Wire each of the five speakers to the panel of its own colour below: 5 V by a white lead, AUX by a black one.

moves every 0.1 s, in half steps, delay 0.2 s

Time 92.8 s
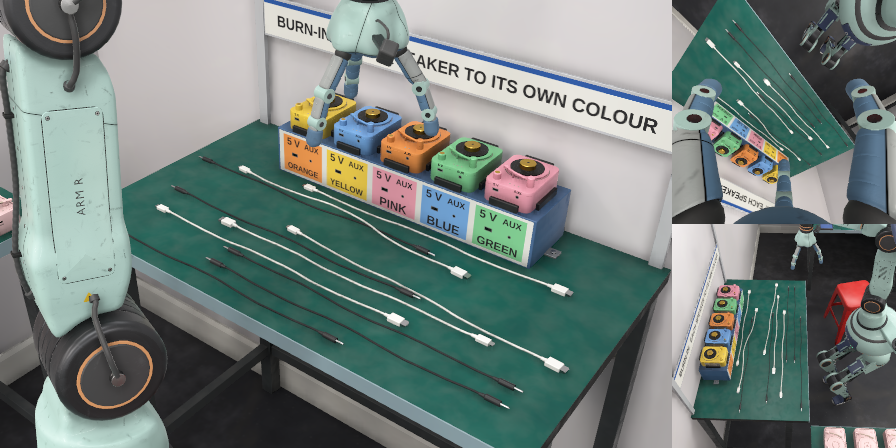C533 R508610483501600500405501531142t500418647i571541647m429541647e434559437

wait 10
B502502495
B506506482
B512512464
B518517449
B522520439
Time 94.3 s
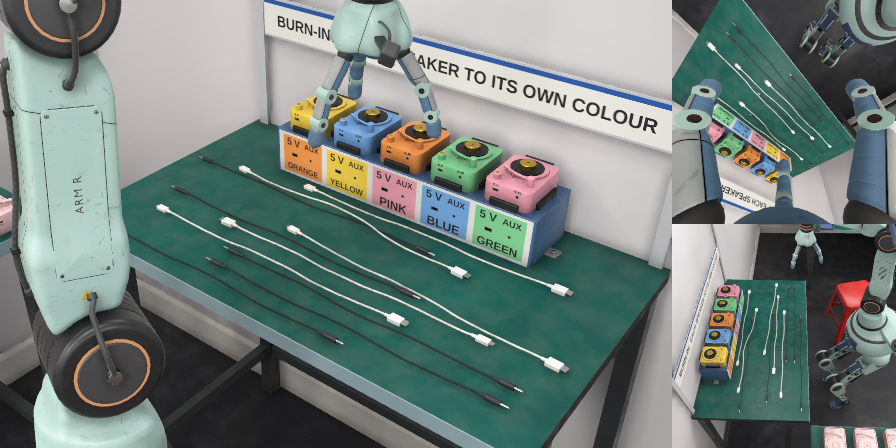C533 R509610482501600500407501536142t500418647i571541647m429541647e433559441

B523521436
B522520437
B519517446
B515514457
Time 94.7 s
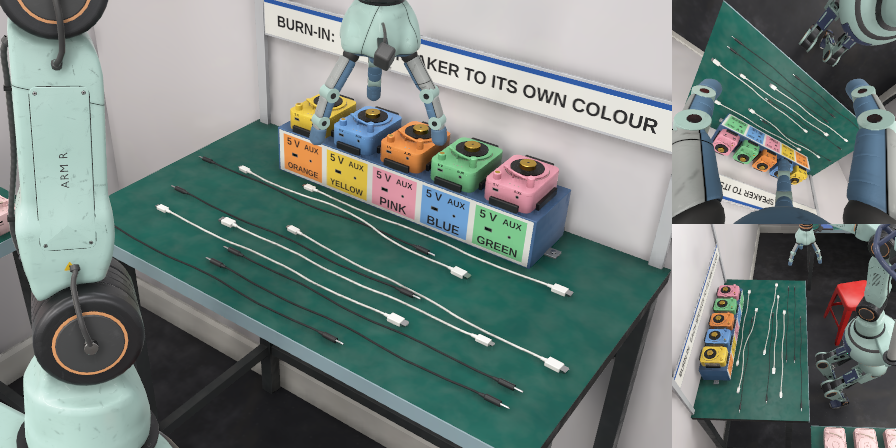C533 R512610480501600500415501553142t500418647i571541647m429541647e429559454

B509509474
hold
hold
hold
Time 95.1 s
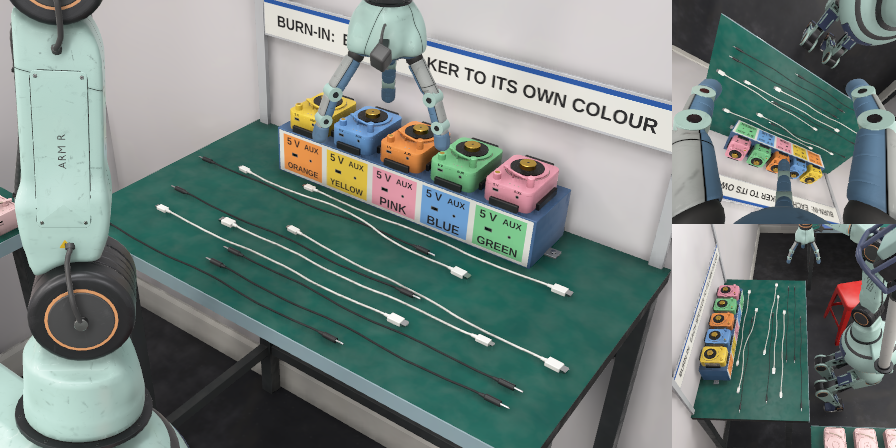C533 R513610480501600499420501560142t500418647i571541647m429541647e429559460

hold
hold
hold
hold
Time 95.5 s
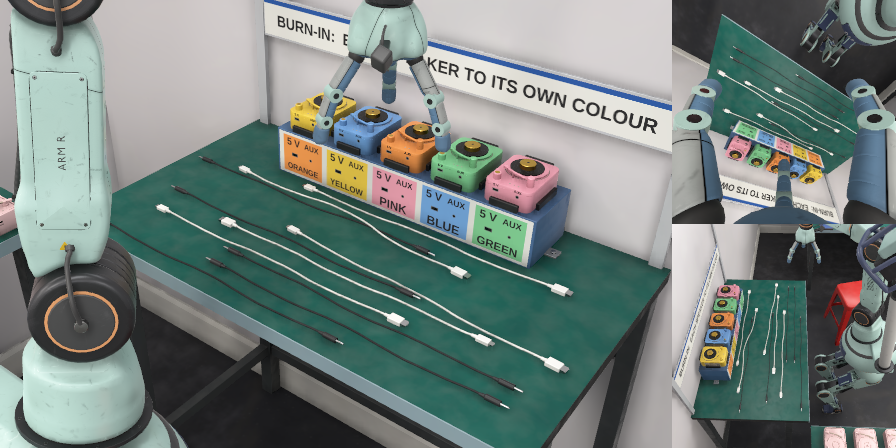C533 R513610479501600499420501560142t500418647i571541647m429541647e429559460

R500502500
R500508500e500508500
R500520500e500520503
R500534500e501534504
R501544502e499542506
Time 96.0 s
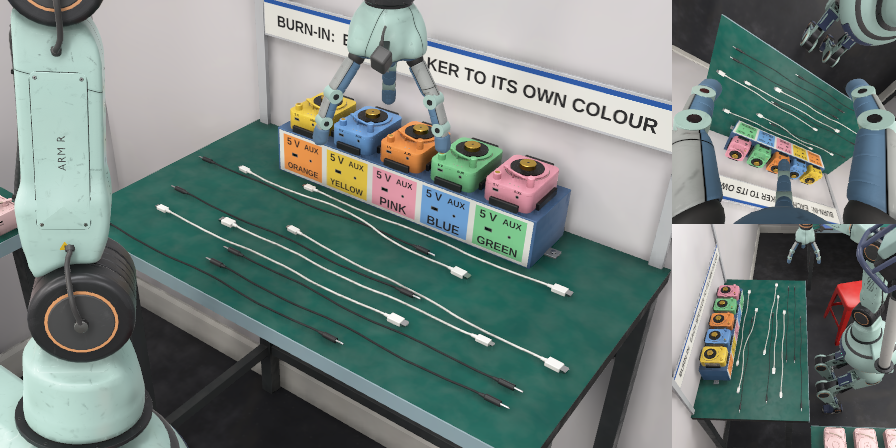C533 R513611479501600499420501560142t500418647i571541647m429541647e429561460

R501552502e499544506
R501550502e500542507
R501544502e499542508
R500540500e500544510
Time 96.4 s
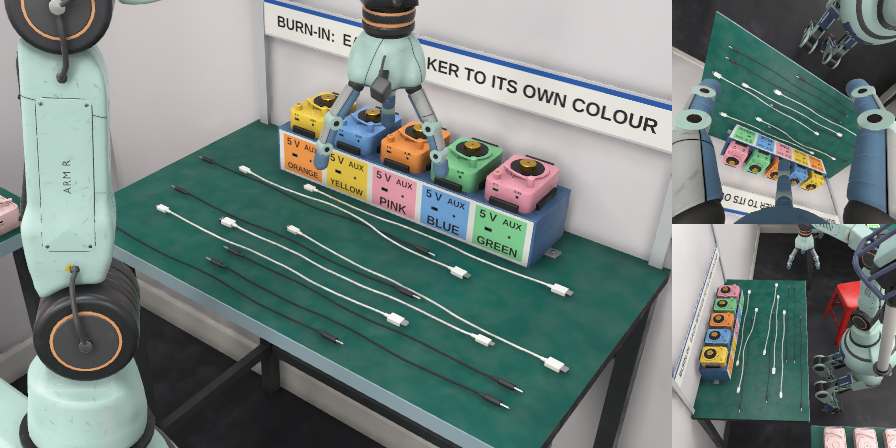C533 R513621479501600500420501560142t500418647i571541647m429541647e428570461

R500540500e500544510
R500542500e500544510
R500542500e501544512
R500536500e501544512
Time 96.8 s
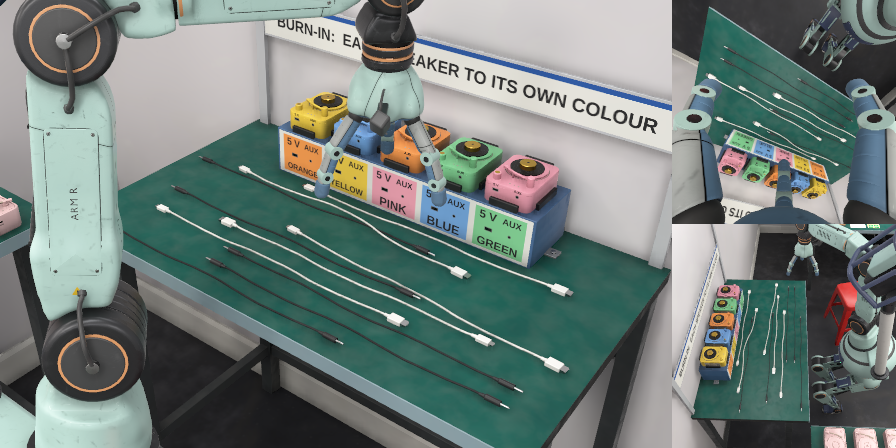C533 R514631479501600500420501560142t500418647i571541647m429541647e428580463

R500538500e499546513
R500538500e499546513
R500540500e499546513
R499536498e498542511
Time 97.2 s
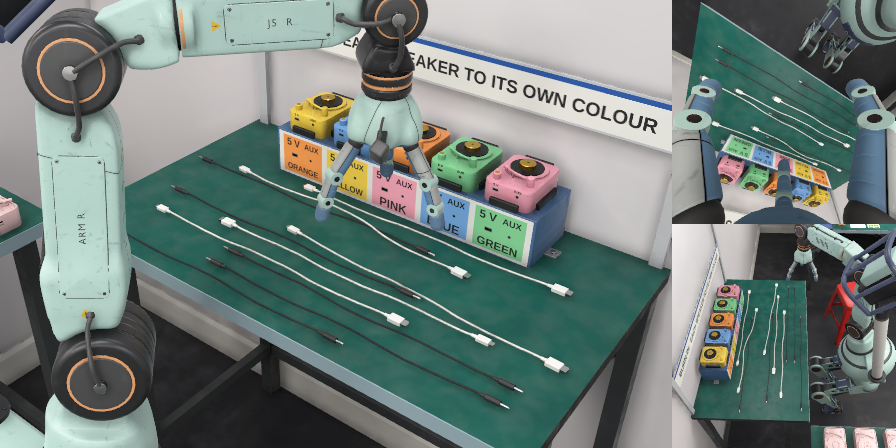C533 R514640479501600500420501560142t500418647i571541647m429541647e428590466

R499538498e498540511
R499534498e497538510
R499522498e497530507
R499510498e500516503
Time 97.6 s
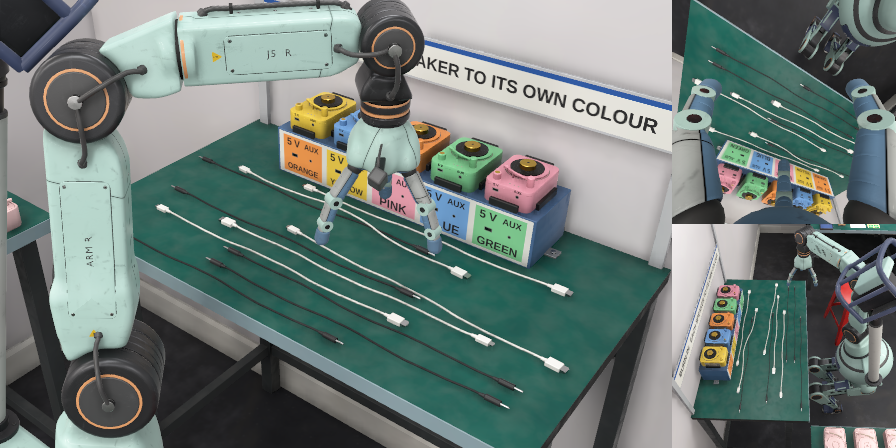C533 R514648479501600500420501560142t500418647i571541647m429541647e427598469

hold
hold
R502504503501506502500t500503500i498499500m502499500
R503508508502514506500t500507502i491495503m509495503
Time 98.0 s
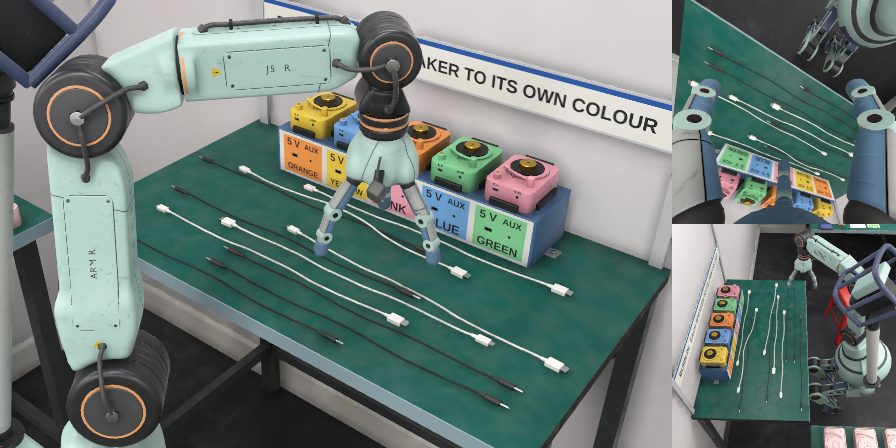C533 R513650479501600499420501560142t500418647i571541647m429541647e427600469

R507510513501524509500t500504500i496498500m504498500
R509512516503530510500t500509499i492496499m508496499
R508512519504534512500t500509499i493496498m507496498
R508512519504536512500t500509499i492495499m508495499
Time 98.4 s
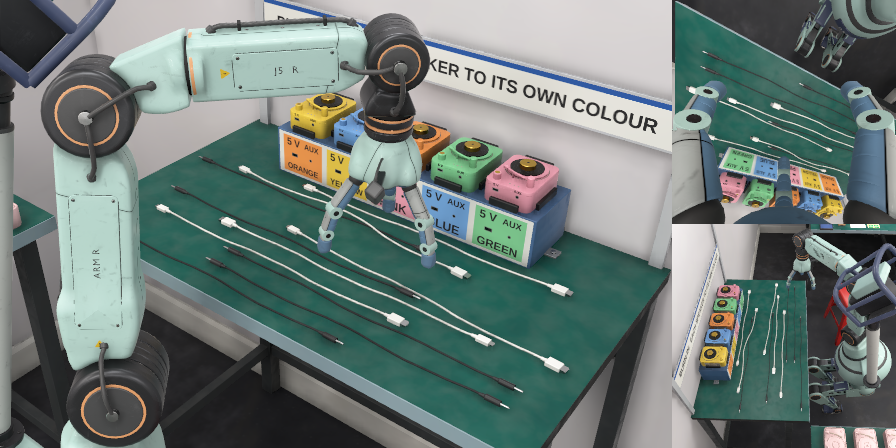C533 R514651481496600501429497570135t500424648i565537648m435537648e432601469

R508514519505534514500t500507500i491495500m509495500
R510514517505534514500t500506500i492495500m508495500
R510514517504536512500t500506500i490494500m510494500
R508514519504536512500t500507500i490494500m510494500
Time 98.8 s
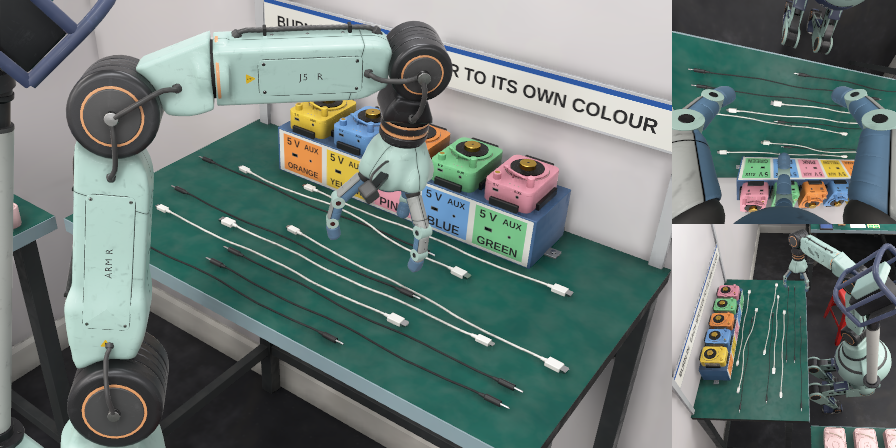C533 R516654485488599506450488586112t500435647i555532647m445532647e438601470

R508514519504536512500t500507500i490494500m510494500
R510514517504534512500t500508500i490494499m510494499
R510512517504534512500t500508500i490494496m510494496
R507512517504534512500t500508500i492495495m508495495
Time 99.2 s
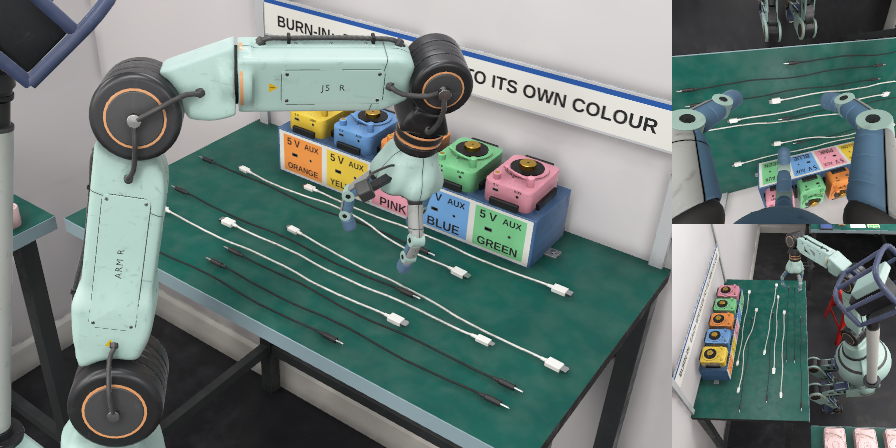C533 R518657489481597513477483596089t500443647i543525647m457525647e444602470

R507514517505536511500t500508500i494497494m506497494
R510514517505536511500t500511495i491495489m509495489
R510512517504536509500t500512492i490495491m510495491
R508514519504536509500t500512489i491495494m509495494
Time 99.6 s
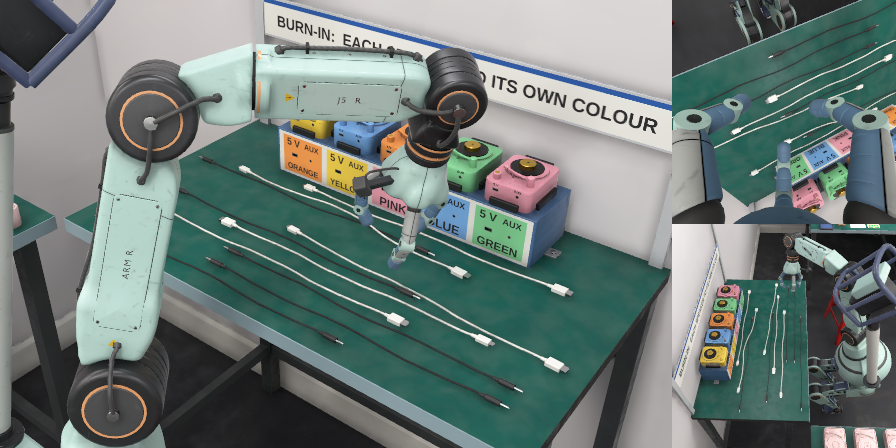C533 R519660493478595522505478598067t500453647i533519641m467519641e447603470

R507514517503536508500t500513490i491495498m509495498
R510512517503536508500i490494499m510494499
R508512519505536506500t500506496i495497499m505497499
R510514517503538505500t500504499i495497500m505497500
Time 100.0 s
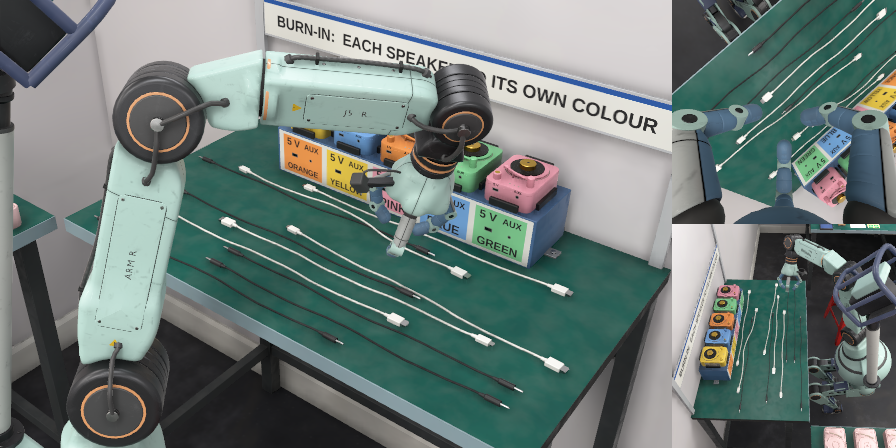C533 R522663498479593531533477592038t500469635i522513633m478513633e448603470

R509512516502538506500t500506500m503498500
R508512519503538505500t500507500
R510514517502536503500
R509514516502536503500t500505500
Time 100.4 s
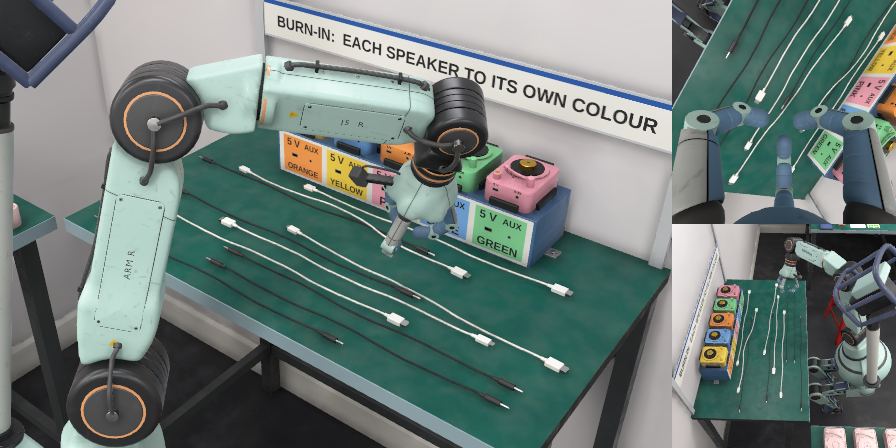C533 R524666502484591538558477578025t500476633i516509633m484509633e446603470

R510512517502538503500t500502499i496497498m504498498
R508512519501538502500t500505497i491494494m509495494
R508512519500538500500t500501500i501500500m499500500
R510512517500536500500i503502501
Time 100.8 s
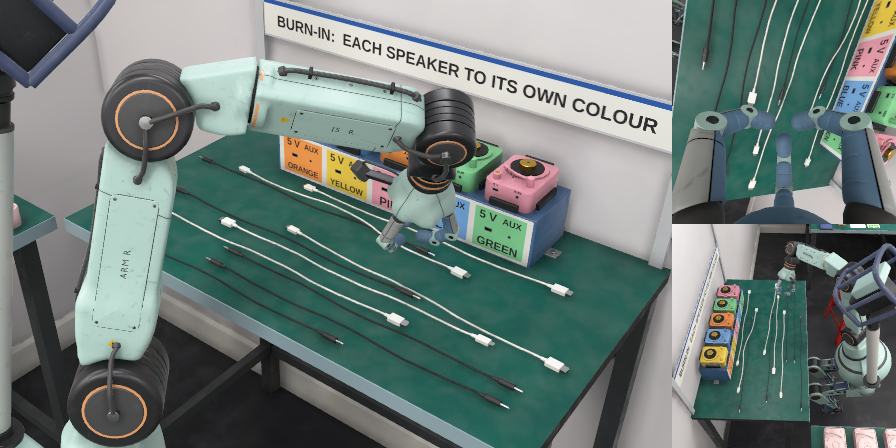C533 R526669506494590543578478558017t500481632i514508632m487508632e443602470

R510512517501536502500
R510512517500538500500
R508514519500538500500
R508512519500536500500
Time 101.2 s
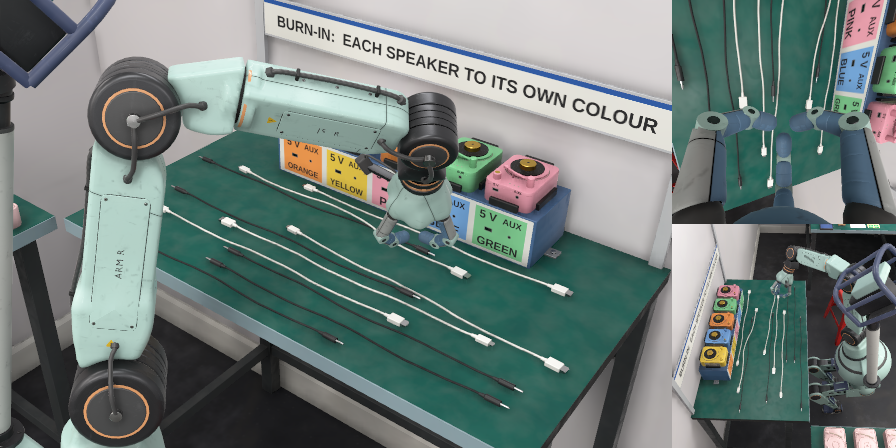C533 R529671510505590544592478534018t500482632i515508632m485508632e440601470

R510512517500538500500
R509512516499538498500
R507512517499538498500
R508512519502536499500
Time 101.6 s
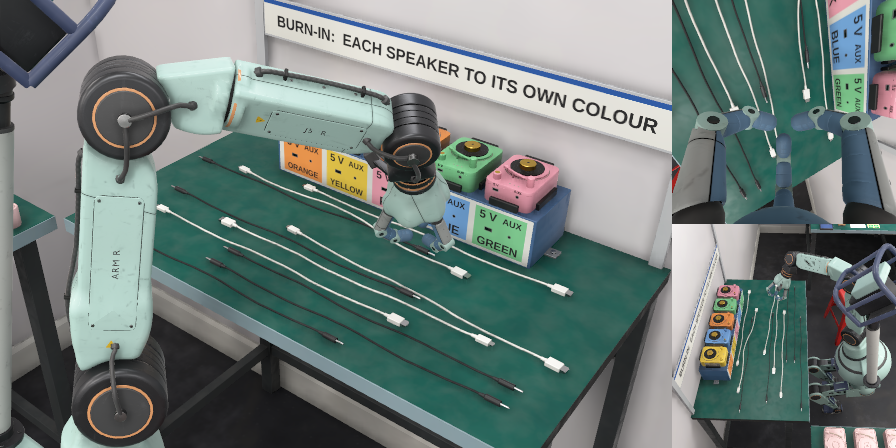C533 R531674514518590540597478506019t500482632i515509632m485508632e436601469

R508512519502538499500
R510512517499538498500
R508512519499538498500
R507514517502538499500
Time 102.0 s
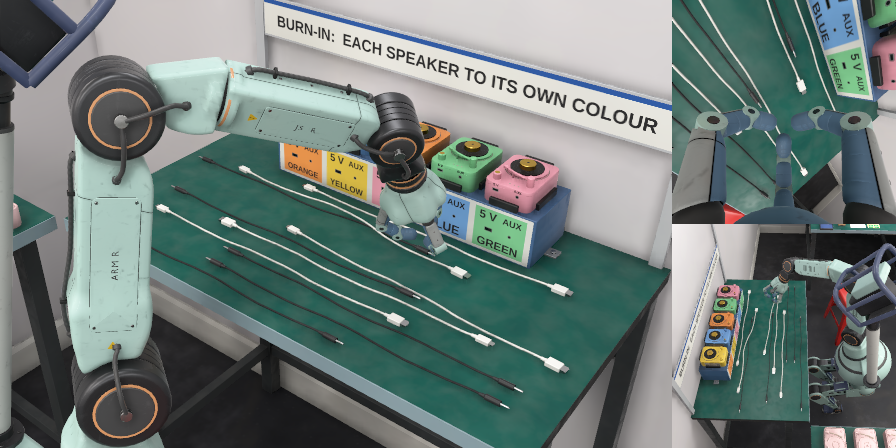C533 R534677517529590534595477479019t500482632i515509632m485508632e435601468

R507512517502538499500
R508512519499538498500
R508512519499538498500
R507510517500538497500
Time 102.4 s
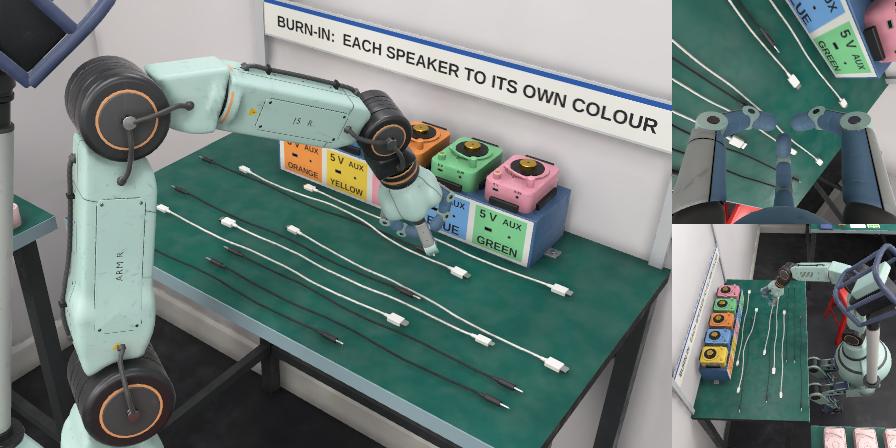C533 R536679521538589524585476453019t500482632i515509632m485508632e437601468

R507510517500538497500
R508512519500538497500
R508512519502538499500
R508512519500538497500
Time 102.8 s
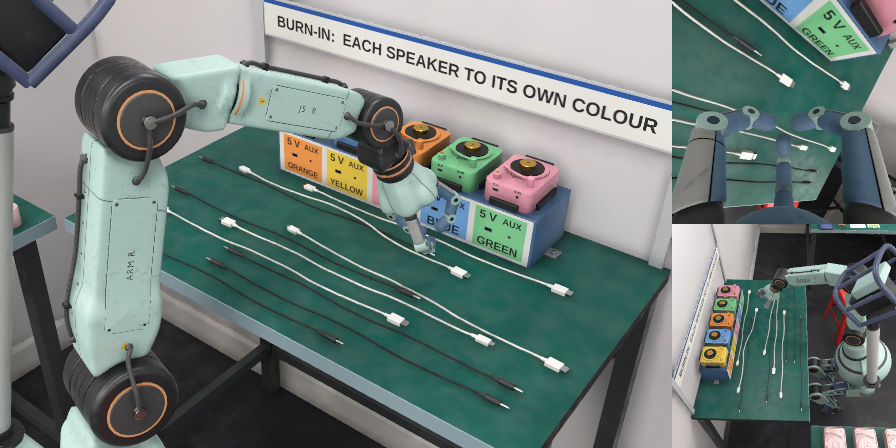C533 R538682525545588512568475431019t500482632i515509632m485508632e441602470

R507512517500540497500
R508512519500538497500
R507512517500538497500
R507512520500538497500
